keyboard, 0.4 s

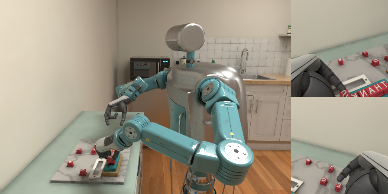R -136 360 1016, -2 82 -57, -100 0 3, 29, tips 15 16 124, 15 77 125, 6 43 74. L -128 411 789, 0 85 53, 100 0 -1, 6, tips 15 -30 124, 16 -58 126, 7 -45 63. Base. Camera 490, 0 23 97, 100 -1 0

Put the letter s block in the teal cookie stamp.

L> d1 f11 w2 x6
